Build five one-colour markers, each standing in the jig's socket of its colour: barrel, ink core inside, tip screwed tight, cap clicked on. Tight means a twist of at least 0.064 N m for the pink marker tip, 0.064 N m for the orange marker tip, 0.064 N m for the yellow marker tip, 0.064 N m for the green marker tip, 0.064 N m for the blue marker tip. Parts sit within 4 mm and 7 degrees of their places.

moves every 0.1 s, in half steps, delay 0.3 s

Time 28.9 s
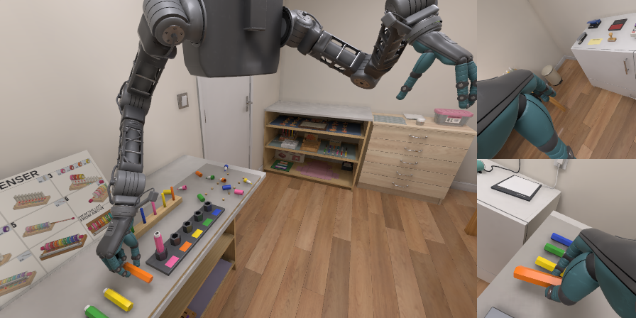C526 R430623348514599494462500407007t515529625i516558625m506544566r490541558e407538451 L609522377499600500444500583096t515512623i521394624m504394625r487393622e624515474

R557482511519478575500t502516495i502487495r500501499
R551484516516478575500t503517495i503485495m500500499
R547486518513480575500t503518495i503484494
R544488521509482571500
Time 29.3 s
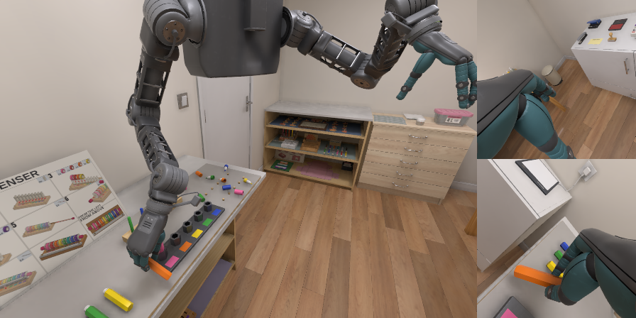C526 R443618348466594508476499403007t515529625i516558625m506545563r490542556e417548440 L609522377500600500444500583096t515512623i521394624m504394625r487393622e624515474

R537488522506482565500
R526490522505484552500
R520490520503488542500
R513492515500492531500
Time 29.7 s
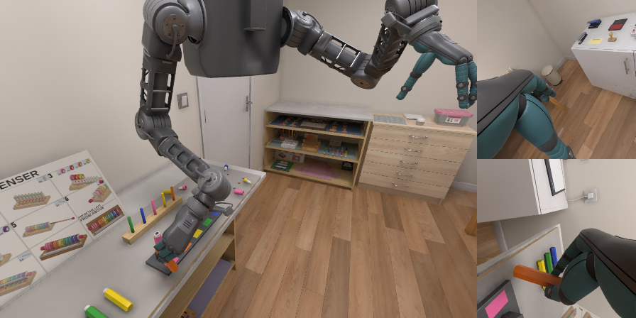C526 R451613352424564506491499400007t516529625i517558625m506545563r490543556e428554431 L609522377500600500444500583096t515512623i521394624m504394625r487393622e624515474

R510496513500494523500t502513496i501489496
Rt502509498i500493498
R501500501m500500501
R500500500r500500501
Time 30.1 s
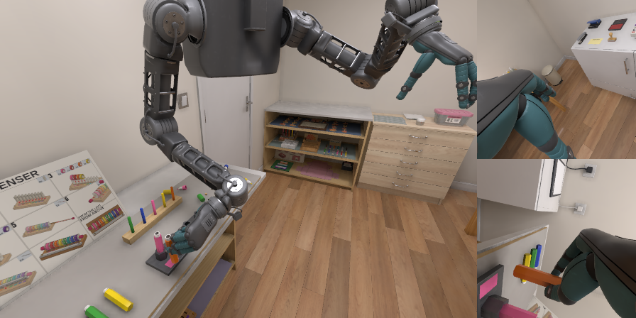C526 R454611355408540500500499400007t516529625i517558625m506545563r490543556e432555429 L609522377500600500444500583096t515512623i521394624m504394625r487393622e624515474

Rt501509498
hold
hold
hold
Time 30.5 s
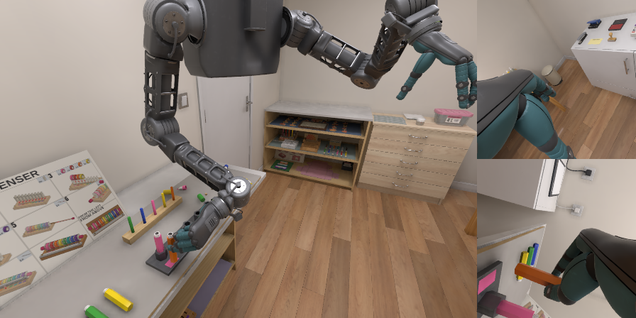C526 R455610356407538499501499400008t517529625i516558626m506545563r490543557e432555429 L609522377500600500444500583096t515512623i521394624m504394625r487393622e624515474

R499502501
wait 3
B499501500
B495509500
B488522500
B481534500
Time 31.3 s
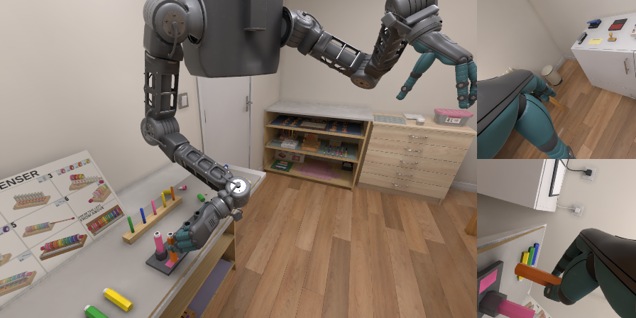C526 R455611356407538499501499400008t517529625i516558626m506545564r490543557e432555429 L609522377500600500444500583096t515512623i521394624m504394625r487393622e624515474

R503502506 B478539500
B481534500
B489521500
hold
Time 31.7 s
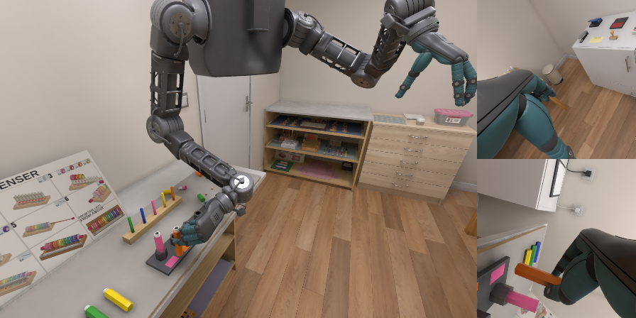C526 R459611366407538499501500400008t517529625i516558626m506545564r490543557e438555441 L614522387500600500444500583096t515512623i521394624m504394625r487393622e630515486

hold
Rt499509498m500500501
hold
hold
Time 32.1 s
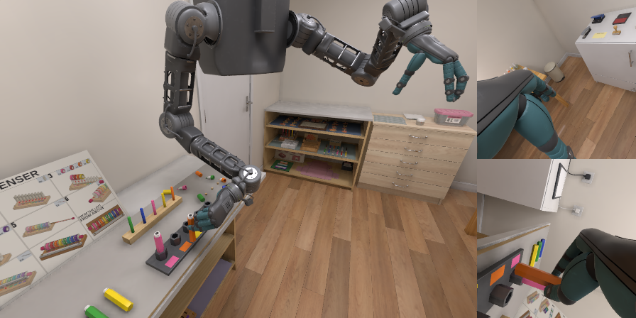C526 R464611374407538499501499400008t517529625i516558626m506545564r490543557e441555446 L618522394500600500444500583096t515512623i521394624m504394625r487393622e633515491

hold
R489500506
R476500510
R456500519
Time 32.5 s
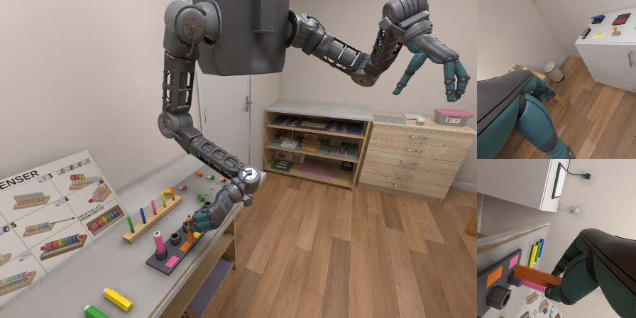C526 R463611373407538499501499400008t515529625i516558626m507545564r490543557e440555446 L617522394500600500444500583096t515512623i521394624m504394625r487393622e633515491

R449498523t502509498
R447500526
R454500522
R463500514
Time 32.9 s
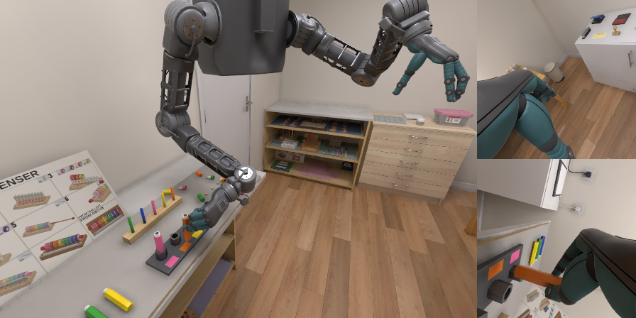C526 R457611376407538499501500400008t515529625i516558626m507545564r490543557e434553450 L617522394500600500444500583096t515512623i521394624m504394625r487393622e633515491

R475500512
R487500507
R496500501501502501500
R500500500
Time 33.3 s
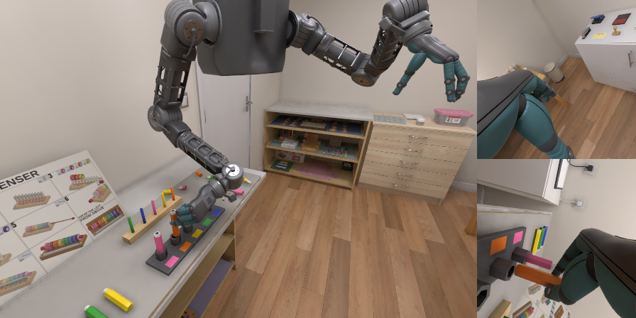C526 R448610380407538499501499400008t516529625i516558626m507545564r490543557e428550453 L617522394499600500444500583096t515512623i521394624m504394625r487393622e633515491

R500500500500500500500
hold
R500500500
hold
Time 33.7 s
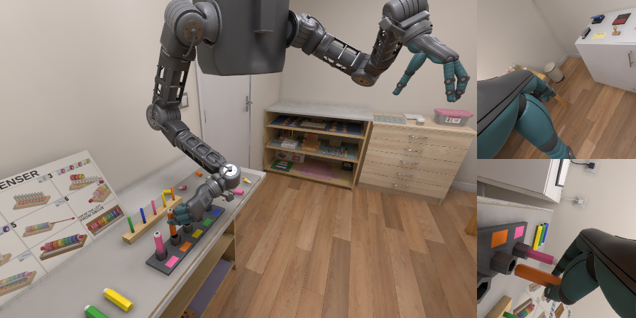C526 R447610381407537500500500400008t516529625i516558626m507545564r490543557e428550453 L617522394500600500444500583096t515512623i521394624m504394625r487393622e633515491

hold
R500500500500504500500
R500500497500508500500
R501502496501512499500
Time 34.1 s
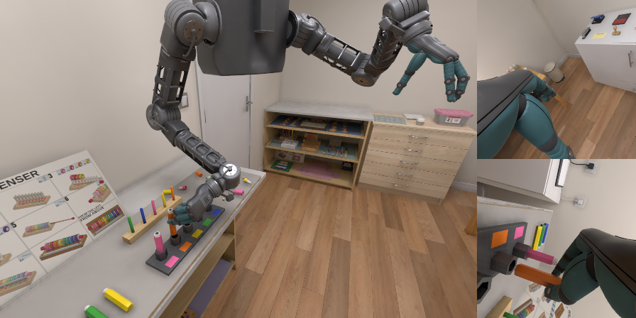C526 R447610381407537500500500400008t516529625i516558626m507545564r490543557e428549453 L617522394500600500444500583096t515512623i521394624m504394625r487393622e633515491

R501502496501514499500
R501502496501516499500
R501502496501516501500
R501504496501514501500
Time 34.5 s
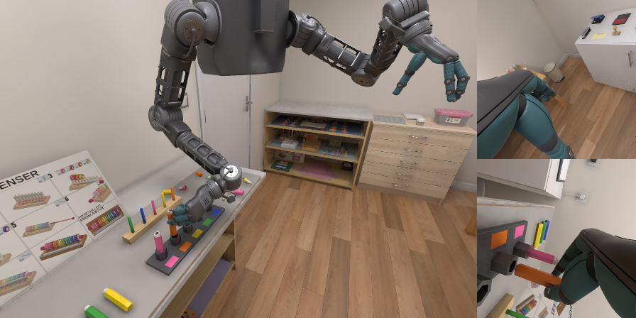C526 R448611380408538507493500400008t516529625i516558626m507545564r490543557e431551453 L617522394500600500444500583096t515512623i521394624m504394625r487393622e633515491

R500508497500512500500
R500512497501508499500
R501512499
R500512500
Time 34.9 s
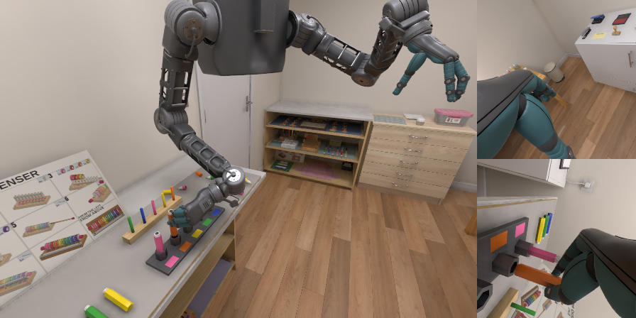C526 R448612380409537516483501401008t516529625i516558626m507545564r490543557e436553451 L617522394500600500444500583096t515512623i521394624m504394625r487393622e633515491

R500512500
R500512500
R500512500
R497512500
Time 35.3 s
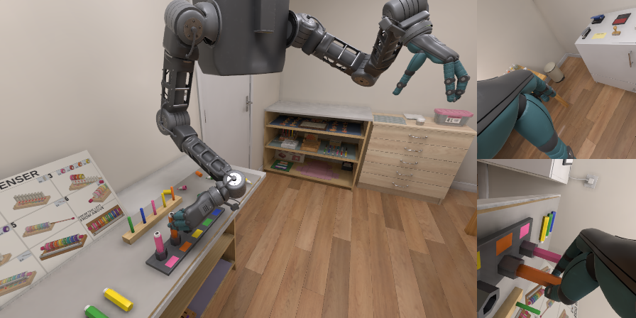C526 R448614380409538518481502402008t516529625i516558626m507545564r490543557e437554450 L617522394500600500444500583096t515512623i521394624m504394625r487393622e633515491

R500512500
R500512500
R500512500
R500512500
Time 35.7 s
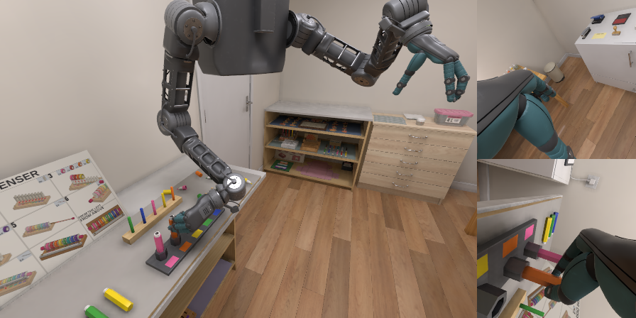C526 R448617380409538518481502402008t516529625i516558626m507545564r490543557e438554450 L617522394500600500444500583096t515512623i521394624m504394625r487393622e633515491

R500512500
R500508500
hold
hold
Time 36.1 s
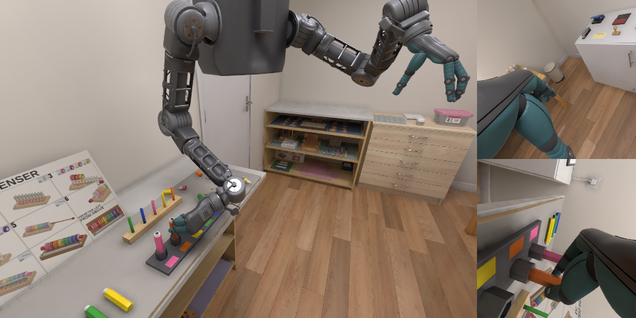C526 R448619380409538518481502402008t516529625i516558626m507545564r490543557e439554449 L617522394500600500444500583096t515512623i521394624m504394625r487393622e633515491

hold
hold
hold
R500500497
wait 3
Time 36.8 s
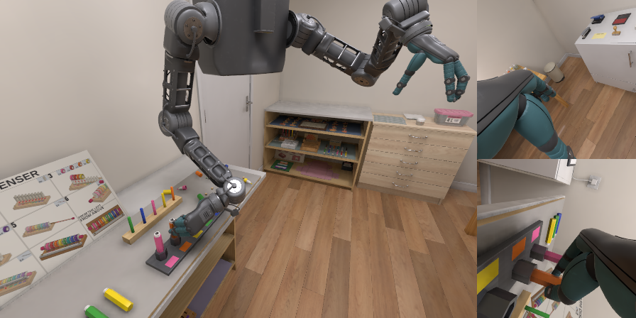C526 R448620380409538518481502402008t516529625i516558626m507545564r490543557e439554449 L617522394500600500444500583096t515512623i521394624m504394625r487393622e633515491

R500500500499502501500t501506498i501494498
R500500500500506500500t500502500i500498500
R500502500500506500500t500499500i500501500
R501500499500506500500t500497500i499504500
R507490499t500495499i499507499
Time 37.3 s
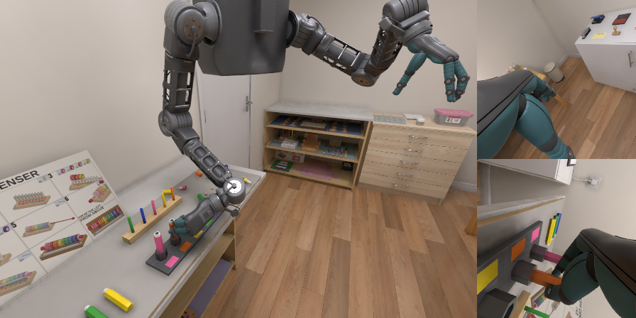C526 R448620380409537519480501402008t516529625i516558626m507545564r490543557e440555449 L617522394500600500444500583096t515512623i521394624m504394625r487393622e633515491

R514474494500502497500t500493499i499511499m500498504r500498504
R518454490497500492500t500498500i500507500m500499503r500499505
R515440481496502482500t500501500m500498505r500499505
R494436472491506466500m500498504r500499505e462486513
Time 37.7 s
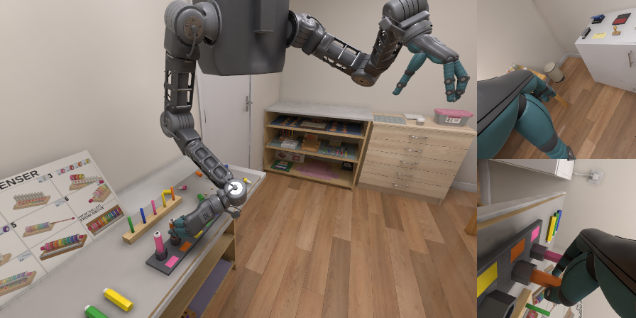C526 R448618379410538522477501403015t515525625i515564625m507545565r490543557e441555448 L617522394500600500444500583096t515512623i521394624m504394625r487393622e633515491

R469440461487508453500m500499504r500499504
R447450457484508445500
R440464455482510441500m500501502
R436474454481510439500r500500501
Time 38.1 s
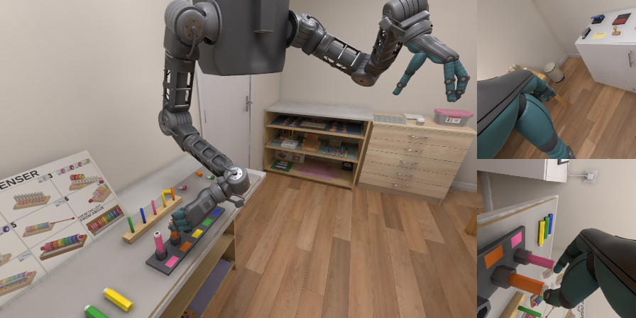C526 R450607375419554522474501403017t515524624i515569626m507542570r490541564e434552451 L618522394500600500444500583096t515512623i521394624m504394625r487393622e633514491

R435482455478510439500m500501502
R433490457477510441500
R432496458477510441500
R432504455475508439500
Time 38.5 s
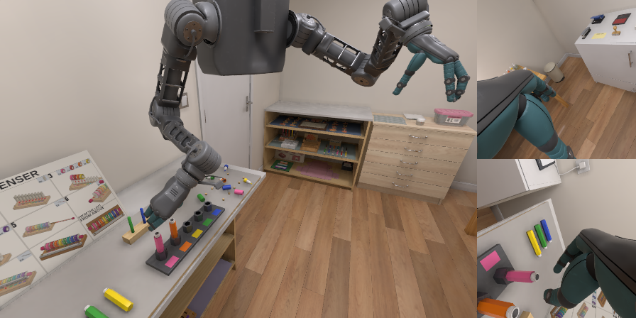C526 R439602365450585518468501405017t515524624i515569626m507543573r490540566e425546459 L617522394499600500444500583096t515512623i521394624m504394625r487393622e633514491

R432514455475508442500e462472516
R432530455475508445500e463476500
R433546457477508449500e465480488
R442558462480508458500e469484475
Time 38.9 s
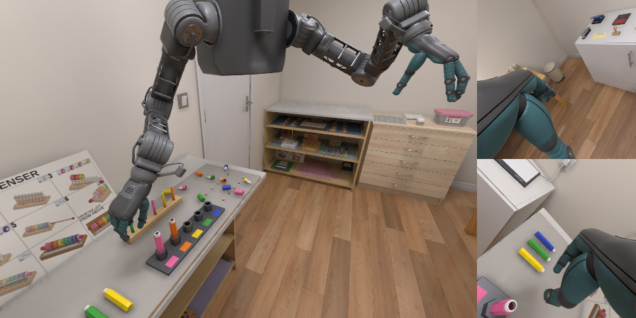C526 R426602356491599505462501407017t515524624i515569626m507543574r490540566e418541464 L617522394499600500444500583096t515512623i521394624m504394625r487393622e633515491

R452564469484506468500
R466564475487504476500
R473558482491504483500
R484546490496502490500
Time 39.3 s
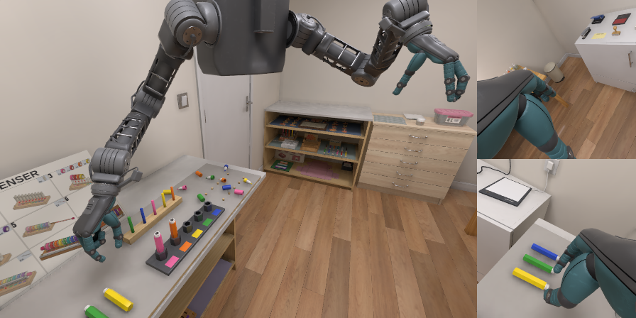C526 R415611347523597489457500410017t515524624i515569626m507543574r490540566e410537459 L617522394499600500444500583096t515512623i521394624m504394625r487393622e633514491

R493532496
R499518499499500499500
hold
hold
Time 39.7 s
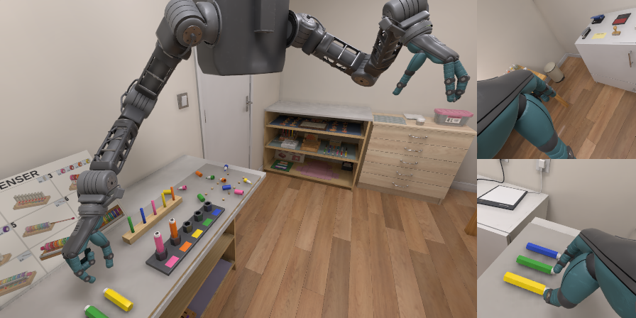C526 R410622343533593484456500410017t515524624i515569626m507543574r490540566e407536453 L617522394500600500444500583096t515512623i521394624m504394625r487393622e633514491

hold
R508506494
R515514487
R528528480500498500500
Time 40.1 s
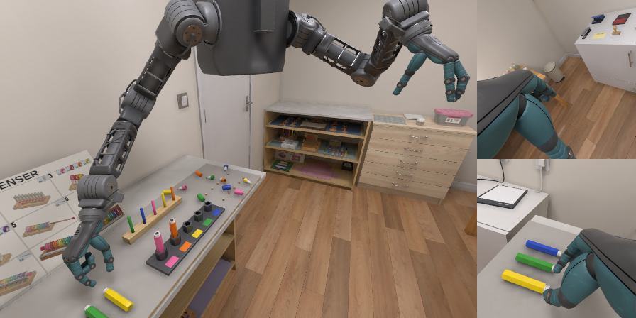C526 R410623343534593483455500410017t515524624i515569626m507543574r490540566e407536452 L617522394500600500444500583096t515512623i521394624m504394625r487393622e633514491

R531536477
R528540480
R520538486
R508532494
